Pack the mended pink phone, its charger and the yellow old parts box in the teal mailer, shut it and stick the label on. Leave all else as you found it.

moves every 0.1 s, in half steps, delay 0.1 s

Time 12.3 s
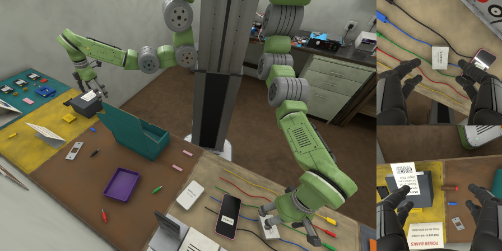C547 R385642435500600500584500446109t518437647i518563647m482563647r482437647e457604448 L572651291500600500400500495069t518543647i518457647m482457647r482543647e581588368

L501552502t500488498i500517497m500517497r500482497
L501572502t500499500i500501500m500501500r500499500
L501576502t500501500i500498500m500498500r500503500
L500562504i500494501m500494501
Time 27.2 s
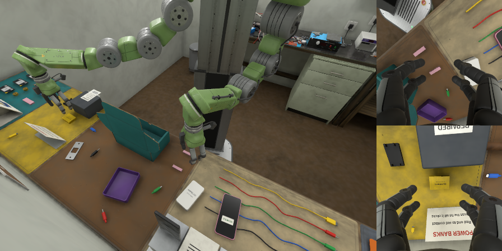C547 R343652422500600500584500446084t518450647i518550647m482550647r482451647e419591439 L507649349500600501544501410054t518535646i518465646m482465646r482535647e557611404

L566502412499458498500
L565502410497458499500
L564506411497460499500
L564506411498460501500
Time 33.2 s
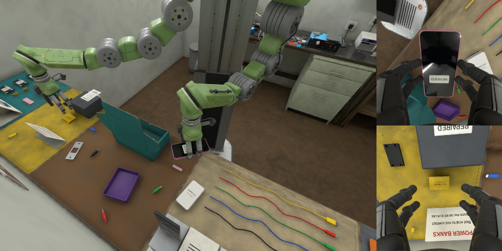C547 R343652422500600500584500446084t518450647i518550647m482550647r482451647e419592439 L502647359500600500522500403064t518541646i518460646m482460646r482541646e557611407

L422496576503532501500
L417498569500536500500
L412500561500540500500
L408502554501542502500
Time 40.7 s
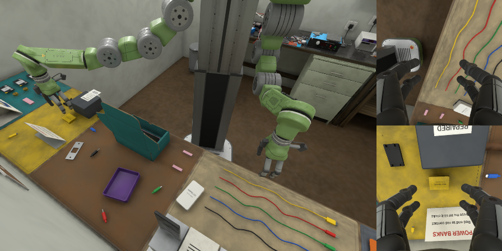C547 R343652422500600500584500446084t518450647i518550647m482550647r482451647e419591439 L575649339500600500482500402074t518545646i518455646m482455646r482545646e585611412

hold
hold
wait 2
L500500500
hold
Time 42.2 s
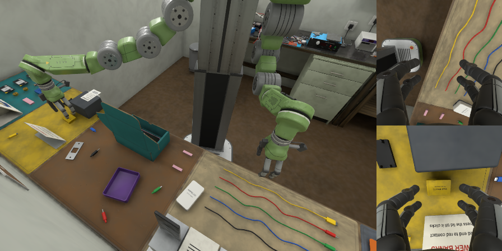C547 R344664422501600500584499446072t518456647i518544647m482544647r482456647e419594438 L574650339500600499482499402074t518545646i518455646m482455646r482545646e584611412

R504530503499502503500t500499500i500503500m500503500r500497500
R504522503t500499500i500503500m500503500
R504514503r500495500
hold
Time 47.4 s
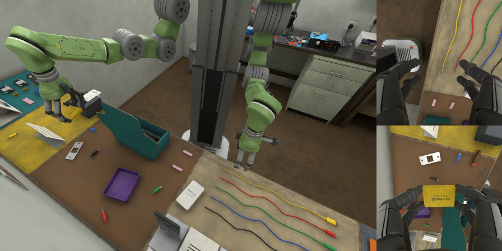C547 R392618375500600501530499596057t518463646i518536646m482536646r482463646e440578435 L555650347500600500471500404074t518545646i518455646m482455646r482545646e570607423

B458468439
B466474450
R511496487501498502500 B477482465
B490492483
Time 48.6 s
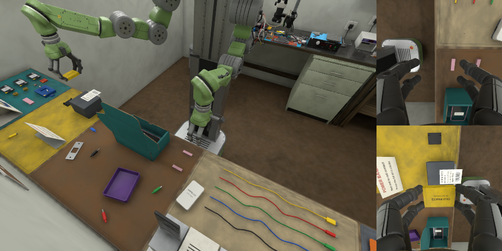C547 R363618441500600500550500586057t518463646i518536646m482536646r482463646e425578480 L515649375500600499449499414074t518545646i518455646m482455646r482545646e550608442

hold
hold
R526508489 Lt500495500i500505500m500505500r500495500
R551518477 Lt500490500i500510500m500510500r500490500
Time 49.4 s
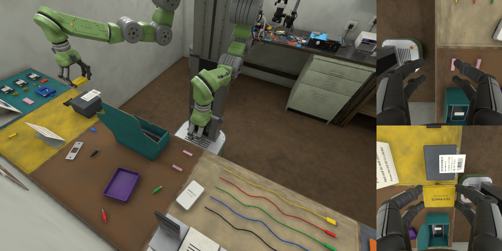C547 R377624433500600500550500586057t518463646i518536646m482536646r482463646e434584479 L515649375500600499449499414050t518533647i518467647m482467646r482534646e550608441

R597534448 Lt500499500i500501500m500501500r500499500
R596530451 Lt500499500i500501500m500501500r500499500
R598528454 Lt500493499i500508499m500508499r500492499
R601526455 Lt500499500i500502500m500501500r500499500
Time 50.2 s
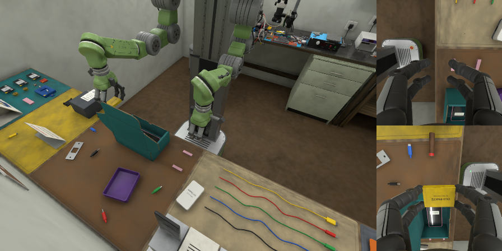C547 R418637411500600500550500586057t518463646i518536646m482536646r482463646e454598475 L515650375500600499449499414032t518525646i518476646m482476646r482524646e550608441

R591528442e529514469
R590532438e526514463
R583532435e526512459
R576534434
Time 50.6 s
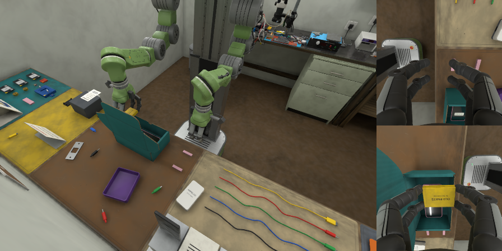C547 R438643398499600501550500587057t518463646i518536646m482536646r482463646e461601469 L515650375500600499449499414034t518525647i518475647m482474647r482525647e550608441

R561526445
R543518461
R520508482
R507502496
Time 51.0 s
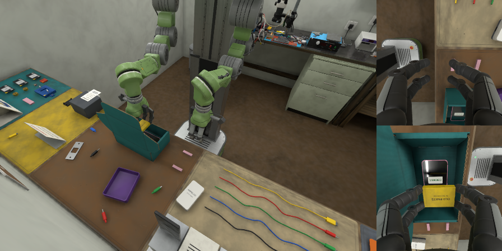C547 R450649387499600501550499587057t518463646i518536646m482536646r482463646e465603460 L515650375500600499449499414034t518525647i518475647m482474647r482525647e550608441

R499498503497500499500
hold
hold
R498498501
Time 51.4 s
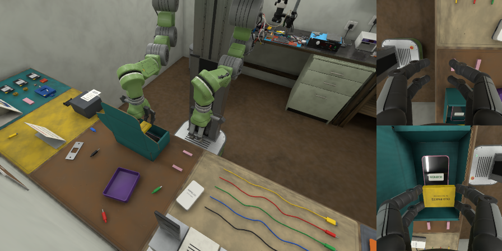C547 R452650386500600500550500587057t518463646i518536646m482536646r482463646e466604460 L515650375500600499449499414034t518525647i518475647m482474647r482525647e550608441

L499498503
L497498504
hold
hold
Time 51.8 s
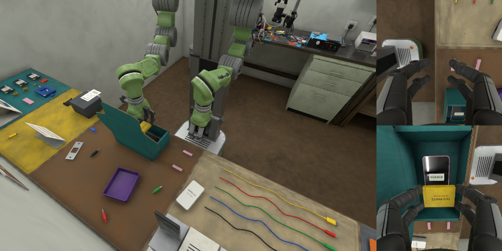C547 R452650386500600500550500587057t518463646i518536646m482536646r482463646e466604460 L515650375500600499449499414034t518525647i518475647m482474647r482525647e549608441

hold
R499518498
R499538494500502500500
R497548495
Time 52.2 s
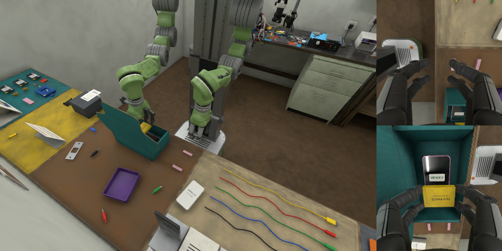C547 R452653385500600500550500587057t518463646i518536646m482536646r482463646e466604460 L515649375500600499449499414034t518525647i518475647m482474647r482525647e549608441

R498548496
R498536501
R499522503
R500514504
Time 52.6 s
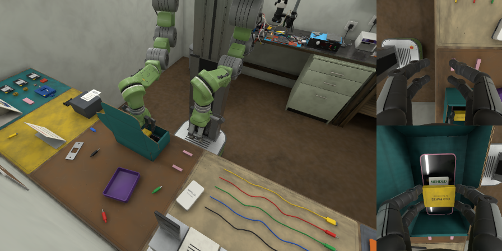C547 R451662384500600500551500586057t518463646i518536646m482536646r482463646e465608459 L515650375500600499449499414034t518525647i518475647m482474647r482525647e549608441

R502514504
R501508502
hold
hold
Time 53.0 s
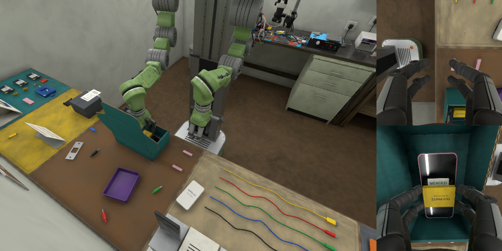C547 R451664384500600500550500586057t518463646i518536646m482536646r482463646e466610460 L515649375500600499449499414034t518525647i518475647m482474647r482525647e549608441

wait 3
R498500505
R496500505
R497498504
hold
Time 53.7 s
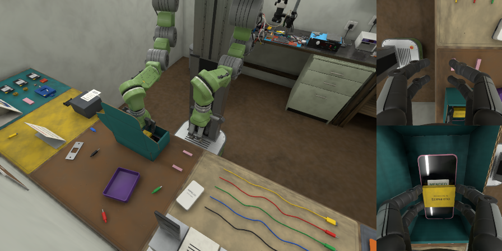C547 R451664384500600500550500586057t518463646i518536646m482536646r482463646e465610460 L515650375500600499449499414034t518525647i518475647m482474647r482525647e549608441

hold
R501500502t500507499i500490499m500490499r500511498 Lt500497500i500503500m500502500r500498500
Rt500502500i500496500m500496500r500504500 Lt500495500i500505500m500505500r500495500
Rt500499500i500501500m500501500r500499500 Lt500495500i500505500m500505500
R499496503t500499500 Lt500499500i500501500m500502500r500498500
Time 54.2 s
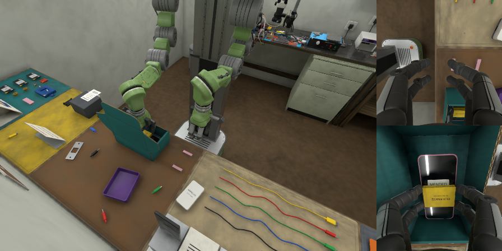C547 R451664384500600500550500586058t518463646i518537647m482537647r482463646e465610460 L515650375500600499449499414028t518522647i518478647m482477647r482523647e549608441

Rt500498500i500501500m500501500r500498500 Lt500495498i500507498m500506498r500494498
R499494503t500498500i500502500m500502500r500498500 Lt500498500i500502500m500502500r500498500
R501484502t500497500i500503500m500503500r500498500 Lt500496499i500506498m500506498r500494498
R501470502t500499500i500502500m500502500 Lt500492498i500512496m500512496r500488496
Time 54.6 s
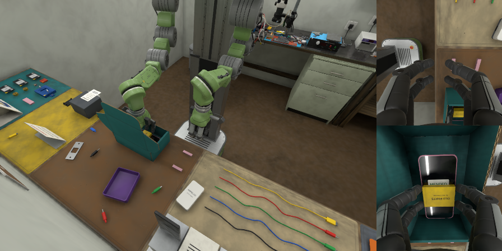C547 R451664384500600500550500586063t518460646i518539646m482539647r482460646e465610460 L515650375500600499449499414020t518518646i518482646m482481646r482518646e549608441

R502452504m500502500 Lt500501501i500498501m500499501r500501501
R501440506i500501500
R500442504
R502454504 Lt500502500
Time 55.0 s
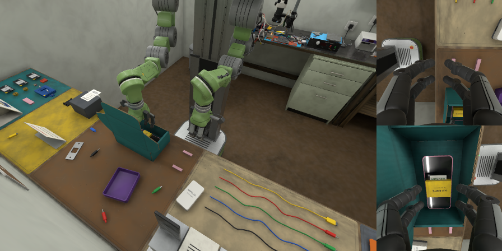C547 R451653385500600500550500586065t518459646i518540646m482541647r482460646e465606460 L515650375500600499449499414019t518518647i518483646m482483646r482517646e549608441

R502474504
R501490502
R499498503
hold
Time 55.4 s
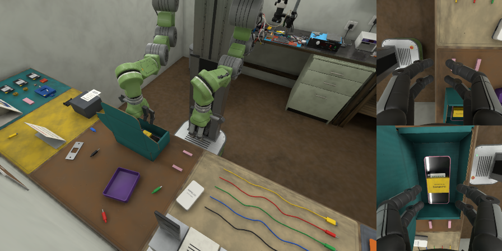C547 R451649385500600500550500586065t518459646i518541646m482541647r482460646e465603459 L515650375500600499449499414022t518519646i518481647m482481647r482519647e549608441

R498496505t500503500i500497500m500497500r500503500 L498498501
R489480517495500498500t500508500i500492500m500492500r500508500 L488492490501500502500
R479460532492500498500t500512500i500488500m500488500r500512500 L476486477503500505500
R461442546489500497500t500512500i500488500m500488500r500512500 L461478462504500507500
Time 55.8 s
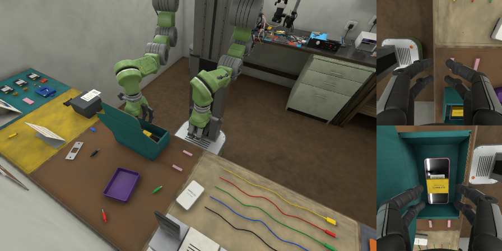C547 R450646387501600498550502586055t518465646i518536647m482536647r482464647e465603461 L513649373499600500449500414022t518519646i518481647m482481647r482519647e549608440

R447434553488500495500t500512500i500488500m500488500r500512500 L451474451505500509500
R432436555490500494500t500507500r500508500 L444472446506500511500
R423442551496502493500t500504499i500494499m500494499r500506499 L445472443506500511500
R414450546501502493500t500501500i500498500m500498500r500502500 L444472442506500511500
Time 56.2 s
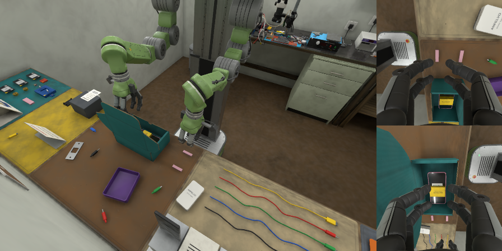C547 R438633397504599490551507586029t518478646i518523647m482523647r482477647e461601470 L502644363493600505449501414022t518519646i518481647m482481647r482519647e542603427

R409456542501502493500i500499500m500499500r500501500e458444511 L444472442504500512500e480486459
R405462539502502492500t500504500i500495499m500494499r500505499e476466506 L446472442504500512500e467468434
R407466534502502492500t500501500i500499500m500498500r500502500e450450495 L448472446506500511500e480480459
R415474502502500492500t500501500i500498500m500498500r500502500e468466495 L451476463505500509500e471470450
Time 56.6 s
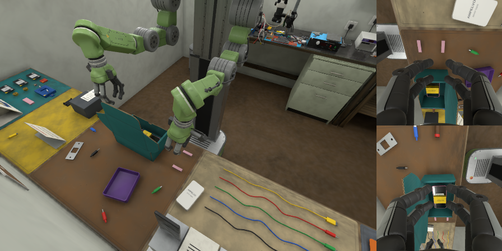C547 R419625405509599490553503585023t518481646i518520646m482519646r482481646e452591473 L491638350486599509449501414022t518519646i518481647m482481647r482519647e535597413

R432478466500498491500t500505498i500493498m500494498r500507498 L456484481501500506500
R462492434500498491500t500501500i500499500m500499500r500501500 L462492497500500504500
R491502419498498492500t500503499i500495499m500495499r500505499 L465496512
R510522438t500498501i500503501m500503501r500496501 L469496519
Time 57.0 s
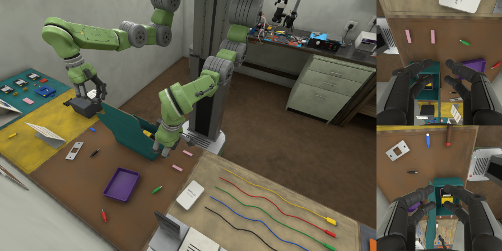C547 R406622396517598491552499586018t518483646i518516645m482516645r482484645e441582464 L481636347482598511449501414022t518519646i518481647m482481647r482519647e530592406

R515534465t500498501i500503501m500503501r500497501 L471498522
R516542487 L470498525
R513544495 L470498525
R510542497 L471498522
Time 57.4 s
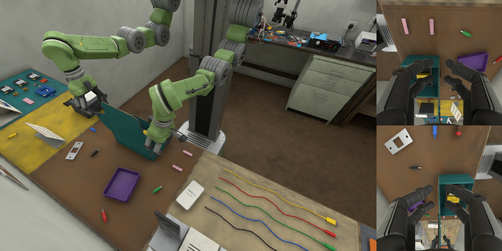C547 R409629389518598490551499586022t518481646i518519646m482519646r482482646e439585458 L474636351482598511449500414022t518519646i518481647m482481647r482519647e526593407

R507536496 L475498516
R506522499 L485498510
R505508502 L497498504
hold
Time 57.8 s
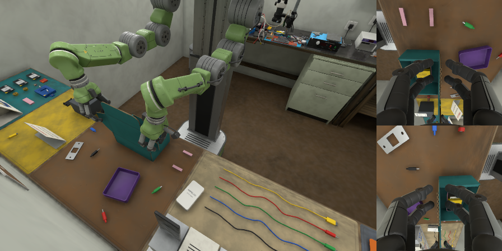C547 R410636388518598490551499586022t518481646i518519646m482519646r482482646e440591458 L469636353482598511449500414022t518519646i518481647m482481647r482519647e524593409

hold
hold
R501498502
hold
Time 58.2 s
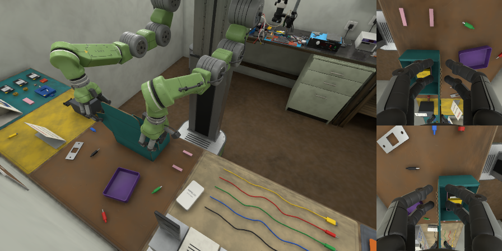C547 R410636388518598490551499586022t518481646i518519646m482519646r482482646e440591458 L470636353482598511449500414022t518519646i518481647m482481647r482519647e524593409

L504498503
hold
hold
hold
R501498502501498497500t500505500i500496500m500496500r500504500 L500498500503500496500t500495500i500505500m500505500r500495500
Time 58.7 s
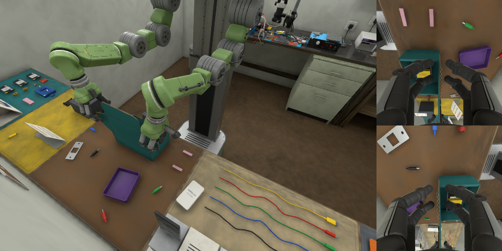C547 R410636388518598490551499586022t518481646i518519646m482519646r482482646e440591458 L470636353482598511449500414022t518519646i518481647m482481647r482519647e524593409

R501498502503500496500 L498498501504500495500
R504498507504514498500t500505500i500496500m500496500r500504500 L500498504503486496500t500495500i500506500m500505500r500495500
R508498511503530501500t500505500i500496500m500496500r500504500 L507500512502470499500t500495500i500506500m500505500r500495500
R513496516501542502500t500505500i500496500m500496500r500504500 L510498519500458500500t500495500i500506500m500505500r500495500
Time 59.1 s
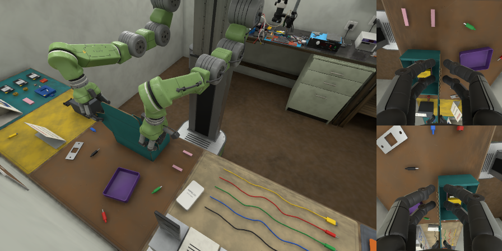C547 R410636388519598491554497584013t518486646i518515646m482515646r482485646e440591458 L469636353484598512452503412012t518514646i518486647m482486647r482514647e523592408

R517496518501550502500t500505500i500496500m500496500r500504500 L510496522497450499500t500495500i500506500m500505500r500495500
R518498517501552502500t500500499i500496500m500495500r500504500 L506496524497448499500t500500499i500506500m500501500r500495500
R519498515500552500500t500499499i500496500m500501500r500504500 L505498522500448500500i500505500r500495500
R520498512498552501500i500496500m500501499r500505500 L502500521500448500500t500494498i500505497m500507497r500495498
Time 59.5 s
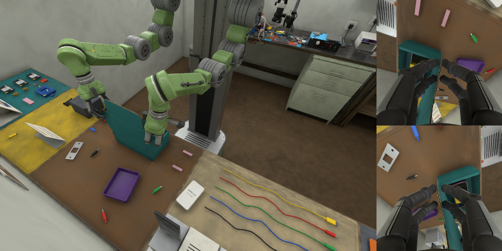C547 R412635391514598486579498561006t519489647i518511646m482512647r482490646e444597463 L471635357481598505485502401003t518512647i518493647m482489648r482509647e526599414

R521500509499552503500i500495500m500500499r500505500 L501500522500448500500t500486495i500512493m500516493r500488493
R523500508501552502500t500502499i500495500 L497498524498448501500t500480492i500518489m500524488r500482489
R524500507500552500500t500508497i500493497m500491497r500507497 L497498524498446501500i500519489m500524488r500482490
R525500509496552502500t500514494i500487492m500483493r500514492 L497498524496446502500t500483492r500482490
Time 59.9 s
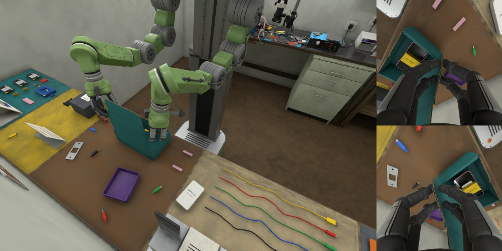C547 R416635393506598481596499527005t519485647i518506647m482514646r482495647e449604467 L471636361480598497523501403000t519510647i518497645m482490647r482504645e527605419

R527502508495552503500t500518492i500482489m500477490r500519488 L495500525495448503500
R527502508490552503500i500484490m500479490 L494502526494450506500r500481489
R529504507488552504500r500519488 L495502528491450509500
R529506507486550503500m500482491r500520488 L493504529490450510500
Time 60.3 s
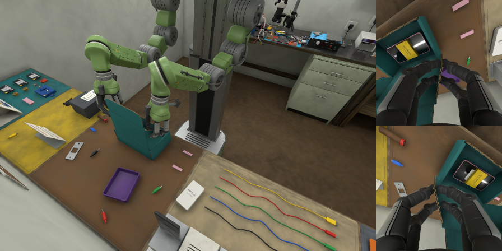C547 R420636395496597476599502489000t519489646i518502644m482509645r482495645e454611470 L470636365482597486558499418000t519510647i518496645m482492646r482505645e527611425

R531506506484548504500 L493506529489450513500
R530508505481548503500 L493508529488452516500m500520490
R530512505477546503500 L493510529484454517500
R530516509472542506500 L495514530480458522500
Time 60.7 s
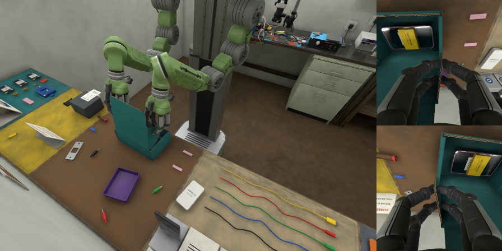C547 R425637396483594469588501453000t519489646i518503644m482508645r482495645e461620476 L469637370481594471584500445000t519510647i518496645m482493646r482507646e529619433

R528522514467532511500 L500520530475468525500
R523530522464510517500 L509528529468490524500m500517491r500479489
R517536527462492527500 L517534527459508520500
R512542527462484531500 L519538526453516518500
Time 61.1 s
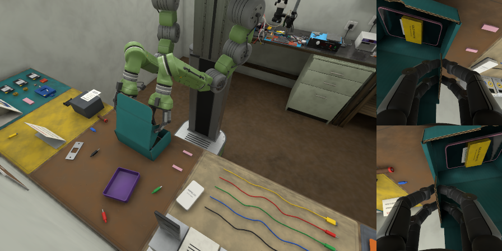C547 R429641399468583454576494435000t519489646i518503644m482508645r482494645e468631489 L469641375476583450593506465000t519509646i518496645m482494646r482507646e537630445

R511546524463484533500 L517540523451516519500t499484492r500478488
R509544520464488531500 L512538518455512517500
R508540514470492525500t499512494i500482490m500484492r500520489 L508534514463510515500
R505528509482494514500i500482491 L500520509478506510500
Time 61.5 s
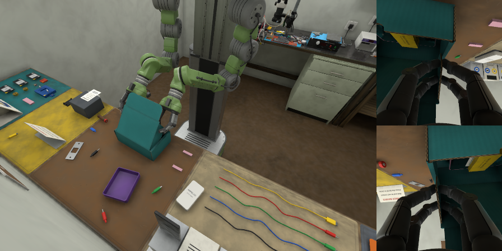C547 R431647403457559432583495444000t519491645i518504644m482508645r482495645e476638516 L473648379461559429589505455000t519509646i518496645m482493646r482507646e558639461

hold
R500510500499498503500t500511495i500480489 L496500502
hold
hold
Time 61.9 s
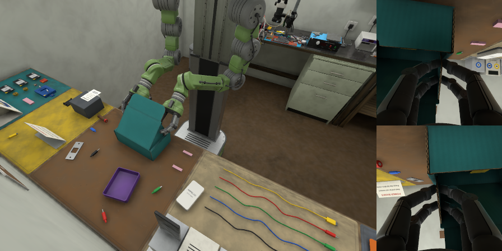C547 R432650404455550426584495446000t518491645i518504644m482508645r482494645e478638523 L473651380457550425588505453000t519509646i518496645m482493646r482507646e564639464

R502506499t500508496i500486493m500488495r500516492 Lt500488494i500515491m500513493r500484492
R503506501t500503499i500495498m500496499r500506498 L497498504t500496498i500506498m500505498r500494498
R503504501t500499500i500501500m500501500r500499500 L497496504t500501500i500499500m500499500r500501500
R504504503t500499500i500501500m500501500 L500496504t500501500i500499500
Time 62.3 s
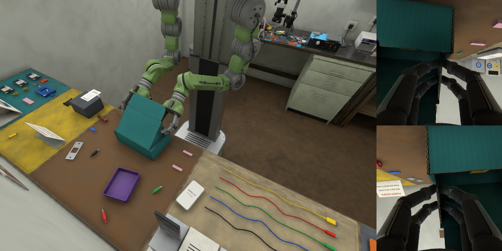C547 R432650404455550426584495446000t519490646i518505645m482508645r482493646e478638523 L473651380457550425588505453000t519510647i518496645m482493646r482508646e564639464

R502504504t500499500i500502500m500502500r500499500 L500496504t500501500i500498500m500498500r500501500
R504500507t500498500i500502500m500503500r500499500 L502496508t500502500i500498500m500497500r500501500
R514486522t500494500i500508501m500506500r500493500 L512486523t500505499i500493500m500493500r500504499
R522474536503496501500t500488500i500515501m500512500r500484499 L525474539498502496500t500511499i500486500m500488500r500511499
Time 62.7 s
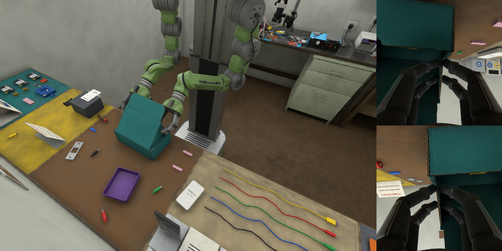C547 R432650405455550426584496446003t519488646i518507645m482510645r482491646e478638524 L473650381457550425588504452003t519513647i518494646m482491646r482511647e565639465

R516476539512484501500t500486500i500518501m500515501r500480499 L539460543491512480500t500513500i500483501m500485501r500517499
R507488530523468501500i500514501m500513501r500487501 L546452539484522461500t500508500i500486501m500488500r500516499
R496494518532456501500t500495501r500494501 L548448531478530446500m500493500r500507500
R491498509535448502500 L544446527474536439500r500500501
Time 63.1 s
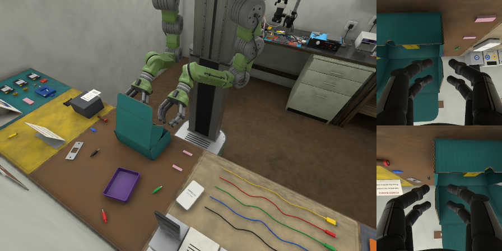C547 R436646412463556426590501456035t519474646i518524646m482524646r482473646e480637528 L480643389458552426583489445032t519525647i518478646m482477647r482527646e571638467

R489500506538446503500i500502500 L525440525473542437500r500497501
R489500506538446503500 L499434528476544438500
R486502512536444503500 L466430530479544443500
R481506519530440505500 L439430530482546449500
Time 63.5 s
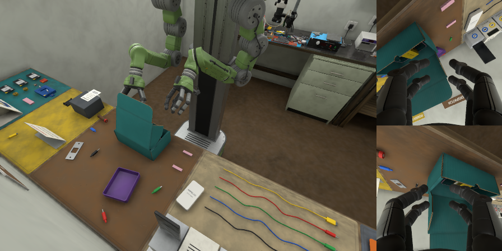C547 R435647414486572432599508489040t519472647i518527647m482528646r482472647e476636514 L486632394460556427556452432035t519526646i518474647m482474646r482527647e571635467

R471514534516436505500 L419434527482546450500
R459520542506432506500 L412442522481546451500
R457518521508432507500 L406452514480544454500
R461512487518436508500 L407462509479544457500
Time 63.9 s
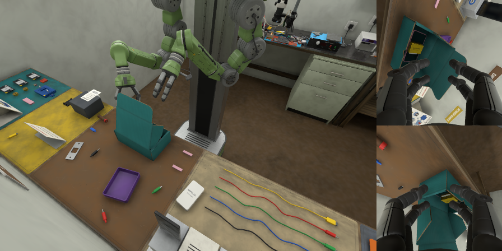C547 R429650421514583446591511540040t519472647i518528646m482528646r482472647e468633504 L470617400459562433503428431035t519526646i518474647m482474646r482526647e551629459

R467506452527442508500 L424474502483536464500
R473500433530448509500 L445484500487526475500
R482496437525458509500 L474490498493514488500
R491496457518470508500
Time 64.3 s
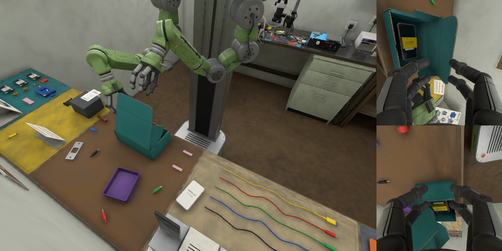C547 R421652413529591469565505576040t519472647i518528646m482528646r482472647e452622486 L453611401460565436467424444035t519526646i518474647m482474646r482526647e534621456

R499498482509484504500 L506498503
hold
hold
hold
